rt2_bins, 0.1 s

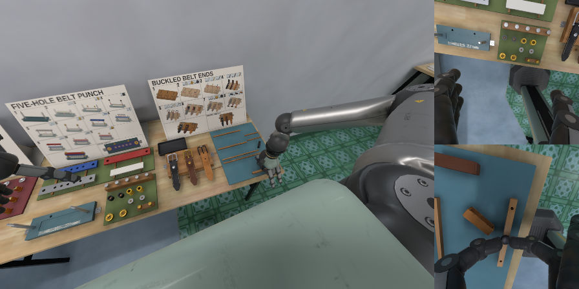R 339 -371 24, -2 0 -100, -98 -18 2, 7, tips 0 -15 129, 23 93 137, 0 10 131, -23 91 138. L 400 338 347, 0 0 -100, 0 -100 0, 126, tips 0 76 145, 23 -74 147, 0 -74 147, -23 -74 147. Base. Head -22 54. Camera 121 -28 701, 54 -22 -81, -37 -93 0

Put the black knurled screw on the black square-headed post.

0 127 128 129 128 128 128 255 128 128 128 128 128 128 128 128 128 128 131 125 128 128 128 128 128 128 0 128 128 128 128 128 128 128 128 128 128 128 128 128 128 128 128 128
